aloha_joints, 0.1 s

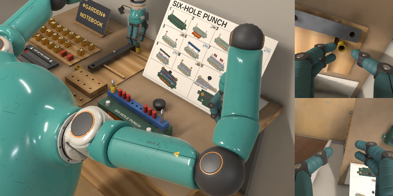R joints 150 112 -91 111 -66 112 109, 382 -413 213, 0 0 -100, -25 97 0, 40, tips 0 -29 146, 12 28 146, -12 28 146. L joints 121 54 -83 61 -80 91 49, 655 206 57, 0 0 -100, 97 25 0, 28, tips 0 23 146, 12 -22 146, -12 -22 146. Torso joints 349. Base. Camera -308 -796 909, 55 54 -64, 71 -71 1
[2.121, 0.935, -1.443, 1.073, -1.396, 1.583, 0.859, 0.22, 0.000, 0.023, 0.146, 0.012, -0.022, 0.146, -0.012, -0.022, 0.146, 2.624, 1.958, -1.584, 1.943, -1.152, 1.955, 1.903, 0.32, 0.000, -0.029, 0.146, 0.012, 0.028, 0.146, -0.012, 0.028, 0.146, 0.349, 0.000, 0.000, 0.000]

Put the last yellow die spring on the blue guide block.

[2.116, 0.941, -1.446, 1.077, -1.396, 1.577, 0.917, 0.19, 0.000, 0.020, 0.145, 0.012, -0.020, 0.146, -0.012, -0.020, 0.146, 2.623, 1.958, -1.585, 1.942, -1.152, 1.955, 1.901, 0.32, 0.000, -0.029, 0.146, 0.012, 0.028, 0.147, -0.012, 0.028, 0.147, 0.349, 0.000, 0.000, 0.000]
